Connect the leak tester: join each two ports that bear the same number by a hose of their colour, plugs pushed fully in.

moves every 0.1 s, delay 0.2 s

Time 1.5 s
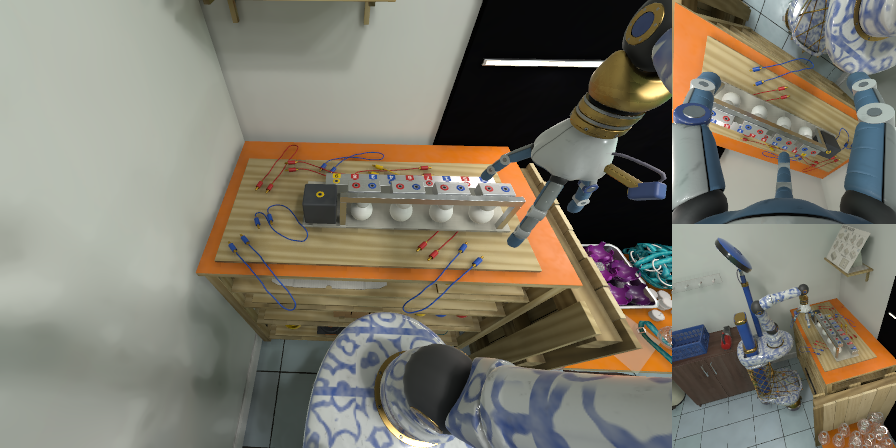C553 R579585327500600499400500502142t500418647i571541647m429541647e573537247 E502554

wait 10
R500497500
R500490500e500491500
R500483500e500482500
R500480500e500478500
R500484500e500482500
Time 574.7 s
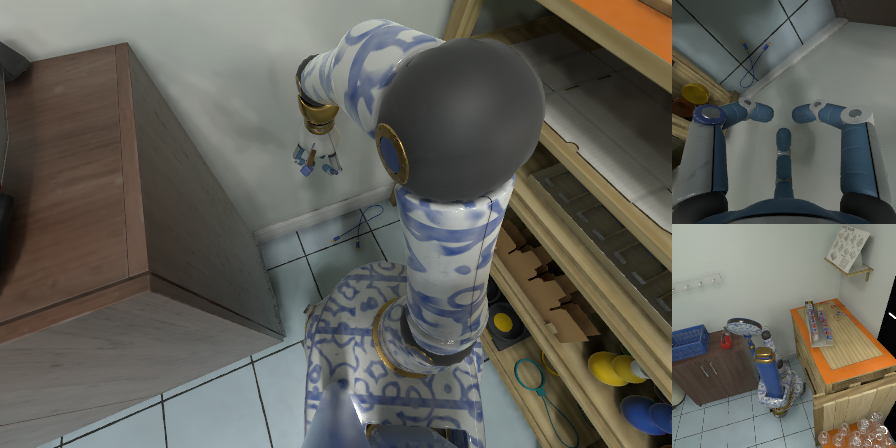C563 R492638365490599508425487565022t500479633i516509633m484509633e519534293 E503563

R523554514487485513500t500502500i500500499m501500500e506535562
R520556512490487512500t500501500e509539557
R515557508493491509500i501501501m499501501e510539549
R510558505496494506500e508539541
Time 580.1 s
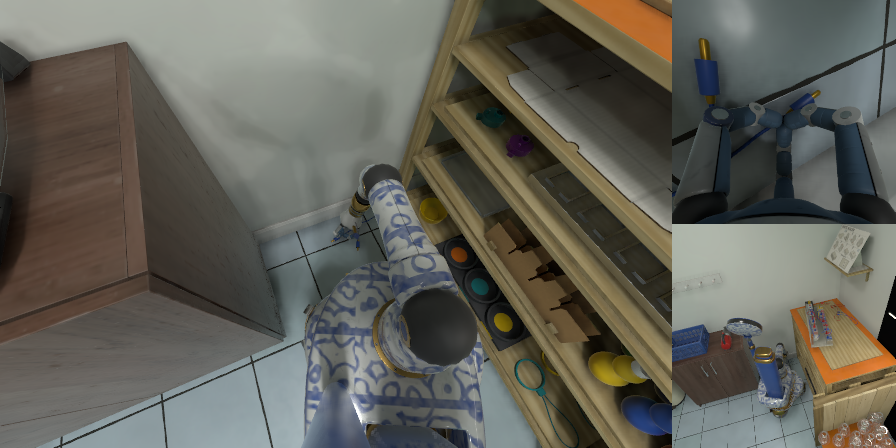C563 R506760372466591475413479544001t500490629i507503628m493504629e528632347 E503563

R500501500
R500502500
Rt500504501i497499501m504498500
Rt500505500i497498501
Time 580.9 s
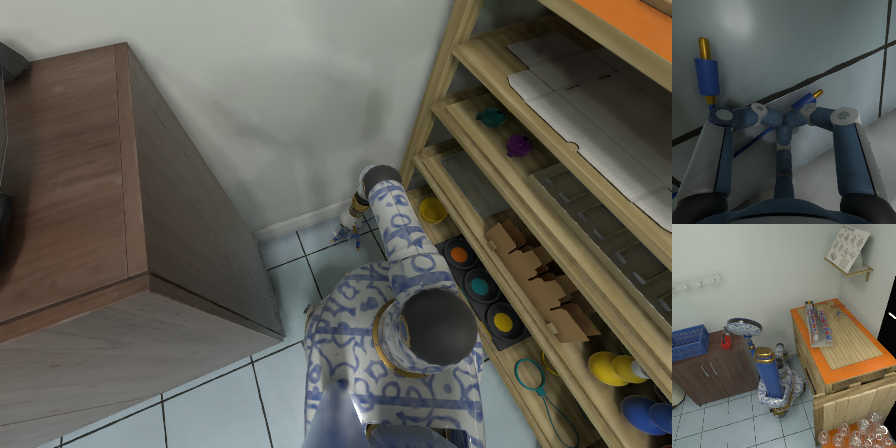C563 R506760372466591475413479544002t500491633i507504632m492504634e528632347 E503563

Rt500502498i495498500m502499498
Rt500503497i499499499m503497497
Rt500506495i495497496m507495494
Rt500508495i493496494m510494493
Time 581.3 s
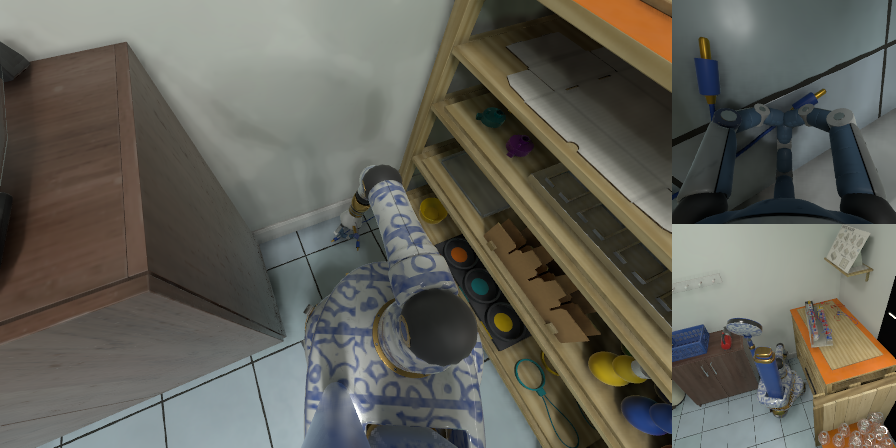C563 R506760372466591475413479544000t500493635i505503634m493505635e528632347 E503563

Rt500507496i495497496m508495494
Rt500506496i496497496
R500499500
R500497500
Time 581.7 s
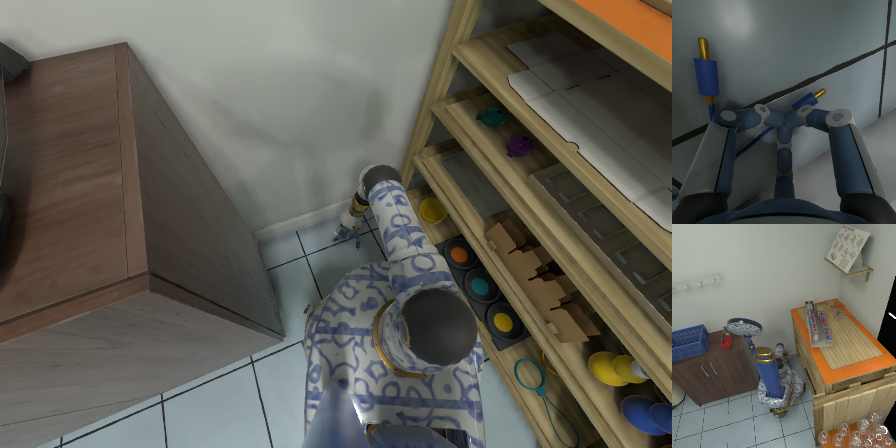C563 R506760372466591475413479544000t500493634i505503633m493505635e528632347 E503563

R500493500
R500488500
R500483500
R500481500i494496496
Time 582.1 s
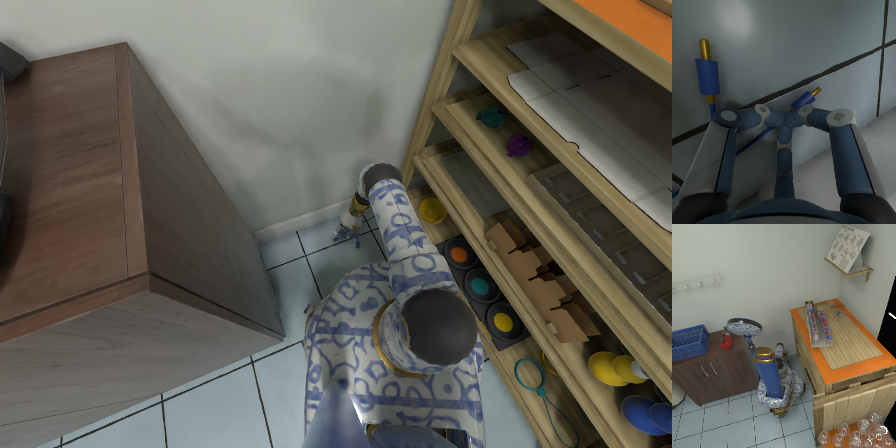C563 R506758372466591475413479544000t500493634i506504633m493505635e528629348 E503563

R500483500
R500491500t500507496
R500497500i494496495
Rt500507495m509494493
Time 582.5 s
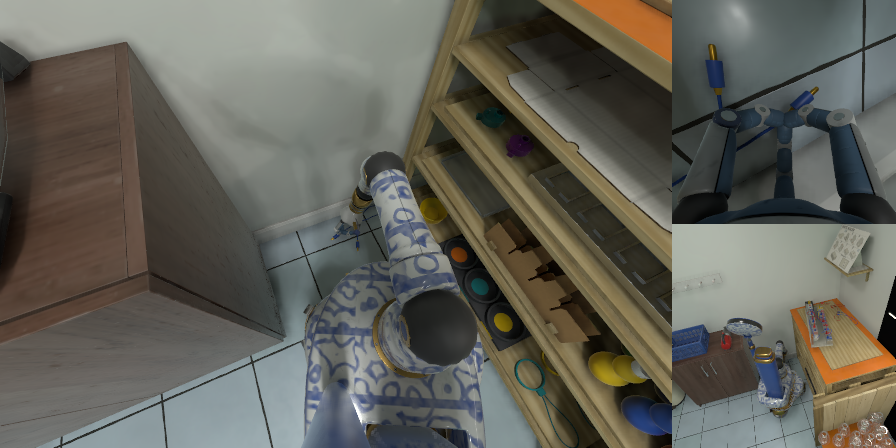C563 R506751372466591476413479544000t500493634i505504633m493505635e528622349 E503563

hold
hold
Ri493496495
R500498500501500500500t500507495
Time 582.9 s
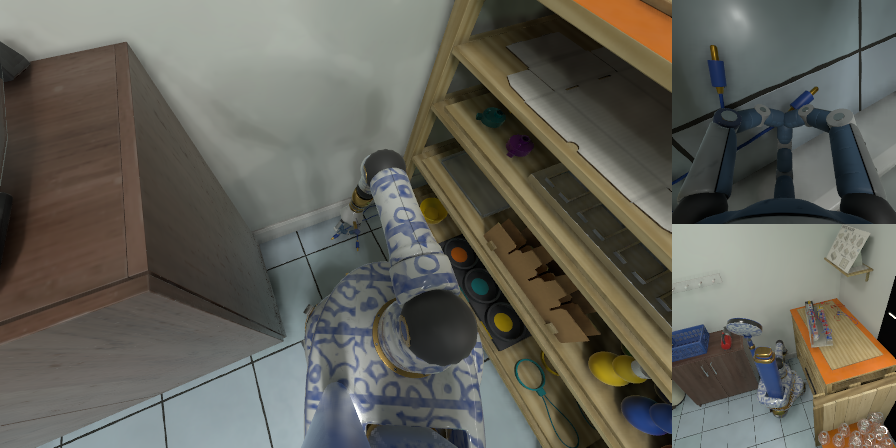C563 R506751372466591475413479544000t500493634i505504633m493505635e528622349 E503563

R500492499505501498500i493495494m510493492
R500484498509502496500
R501473498513503493500t500508494
R502463496516504491500i492495494
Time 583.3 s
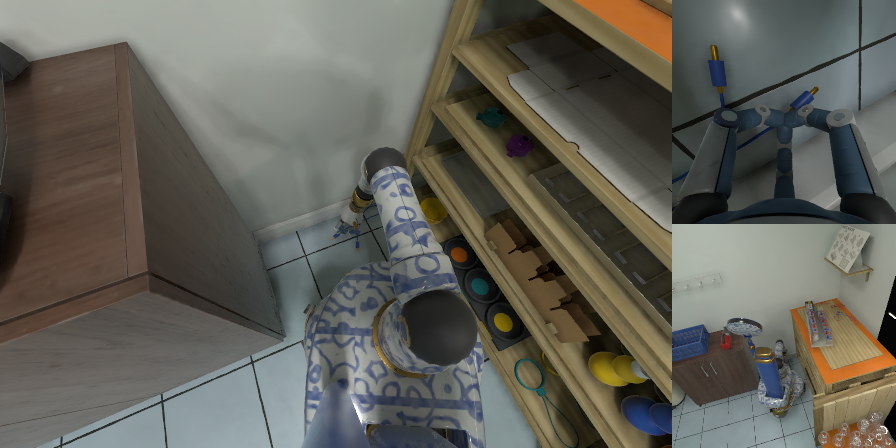C563 R506748372467592480413479544000t500493634i505504633m493505635e528614350 E503563

R503456494516505491500
R505452493513505492500i492495493
R507449493508504494500t500509494i491494493m511492491
R508447494504504496500t500509493i490494492m512492490
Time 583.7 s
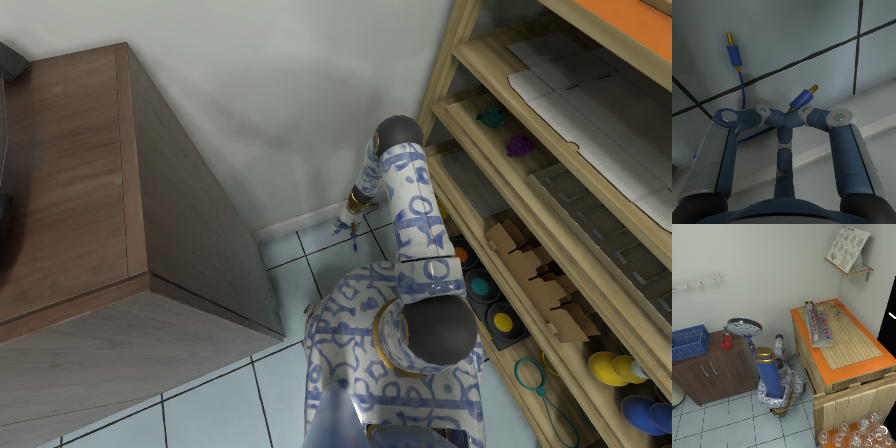C563 R507732370478598504413479545000t500493634i505504633m493505635e534589348 E503563

R509445494500504498500
R511443493498504499500e475447469
R511443493497504500500e470450463
R510443494496503500500e470456460
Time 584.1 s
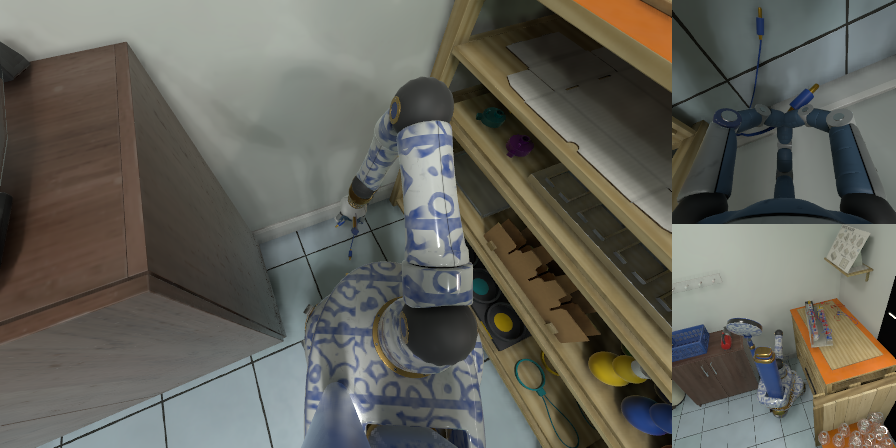C563 R511708368484598511415481548000t500493634i505504633m493505635e531566337 E503563

R510443494496503499500e475461459
R511442494496504499500e483464458
R511443494497504499500e490469458
R511442494497504499500
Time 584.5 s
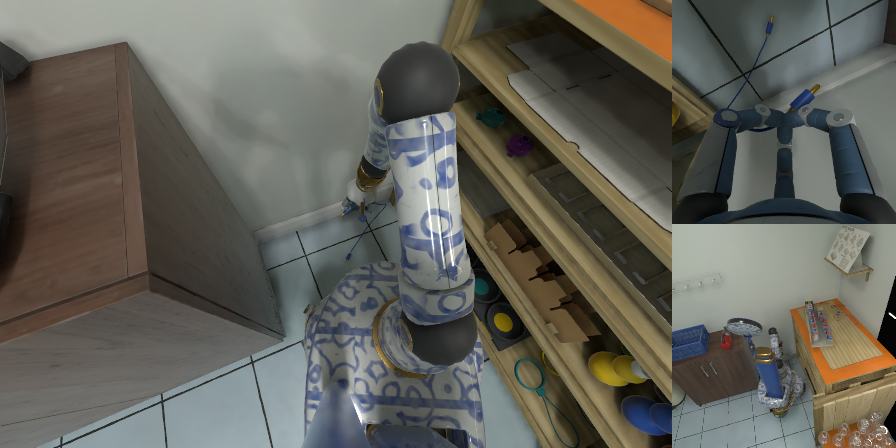C563 R516683365485599508417483553000t500493634i505504633m493505635e522548319 E503563

R510442494496504499500
R510443493496504499500
R511442492496504499500
R511441492496504499500
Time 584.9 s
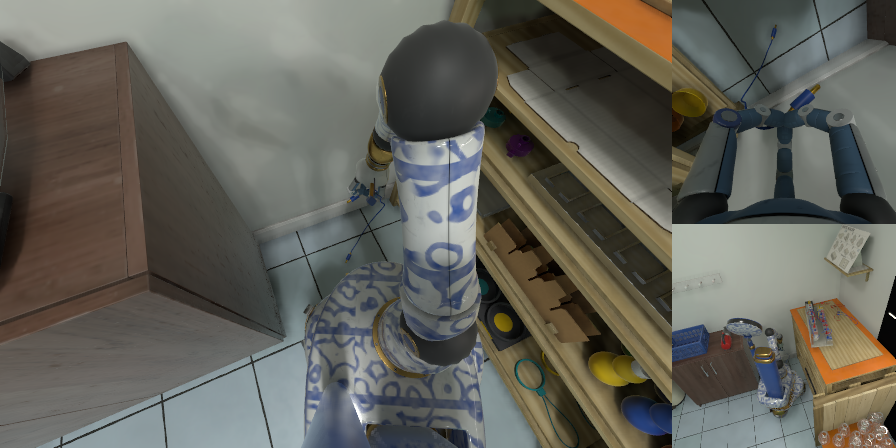C563 R520658362486599505421486559000t500493634i505504633m493505635e524535301 E503563

R510442492496503499500
R510442492496503499500
R511441491495504499500
R511442490496504499500
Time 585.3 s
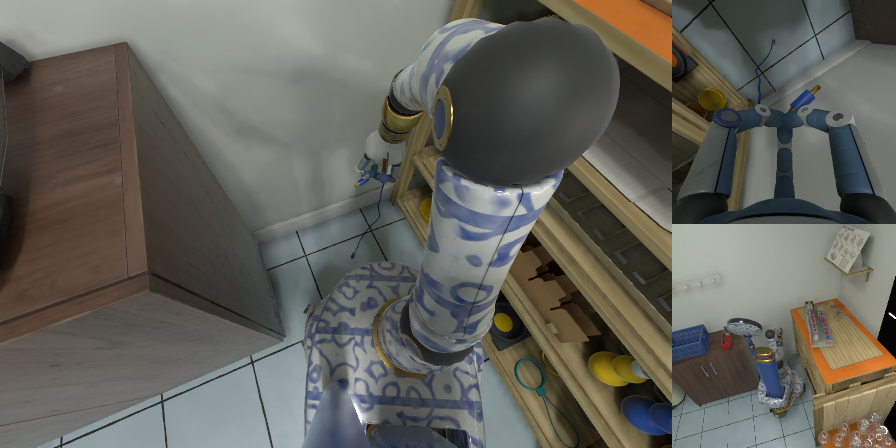C563 R525633358487599502424488563000t500494634i505503633m493505635e533529285 E503563

R512443490497504498500
R513443489498504498500
R515445486499504498500
R518447484501504497500
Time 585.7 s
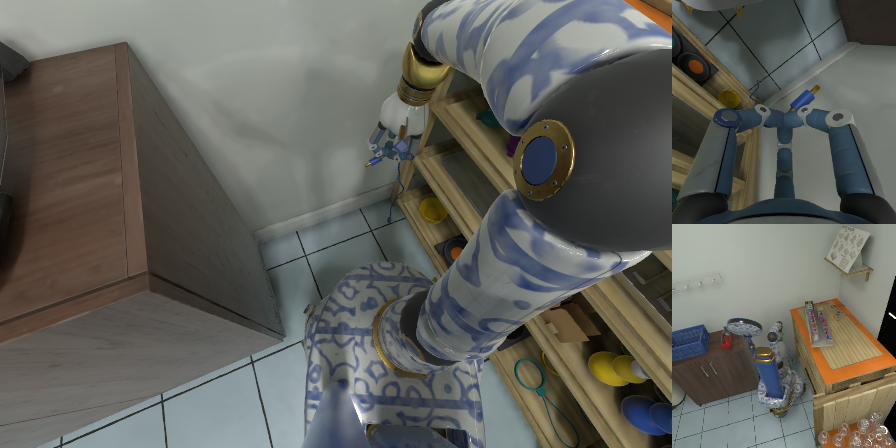C563 R529608354488599499427492568000t500494634i505503633m493505635e541527273 E503563

R521450482504505496500e524501472
R522452480505505496500e526503471
R523453479506504496500
R523454479506504496500
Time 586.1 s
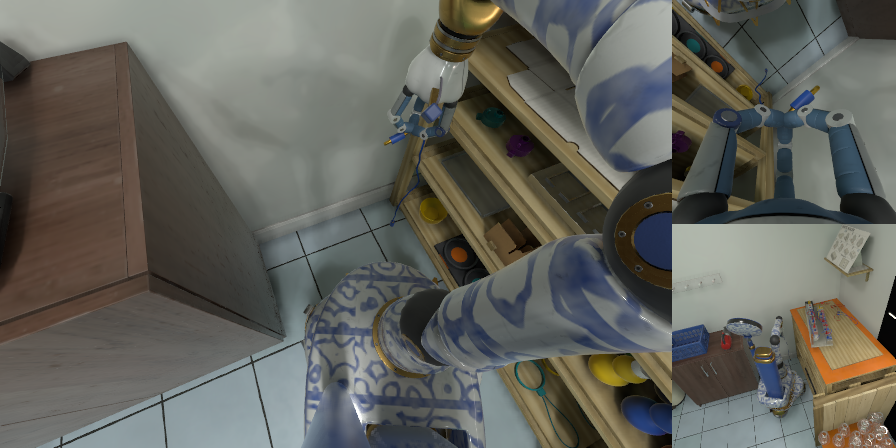C563 R537586346492600505431491572000t500494634i505504633m493505635e552527261 E503563

R523454478506505496500
R524454478507505496500
R524454478507504496500
R524455478507504496500
